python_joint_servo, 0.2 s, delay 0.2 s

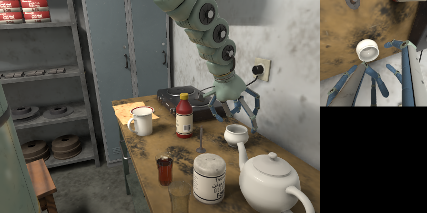R joints 82 29 -5 10 8 8 -11, 236 -720 86, 19 -46 -87, 32 -81 50, 80, tips 0 41 116, 59 -19 192, 29 39 192, -29 39 192, -59 -19 192. Torso joints 120. Camera -340 -267 413, 89 -27 -36, -31 -95 -4
arm.servo_j([1.439, 0.504, -0.083, 0.173, 0.131, 0.141, -0.189])
arm.gripper.move(0.080)
arm.move_thumb(0.000, 0.041, 0.116)
arm.move_index(0.059, -0.019, 0.192)
arm.move_middle(0.029, 0.039, 0.192)
arm.move_ring(-0.029, 0.039, 0.192)
arm.move_little(-0.059, -0.019, 0.192)
torso.move(0.120)

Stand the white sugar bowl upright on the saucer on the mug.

arm.servo_j([1.423, 0.537, -0.070, 0.153, 0.114, 0.134, -0.189])
arm.gripper.move(0.079)
arm.move_thumb(0.000, 0.040, 0.115)
arm.move_middle(0.029, 0.040, 0.192)
arm.move_ring(-0.029, 0.040, 0.192)
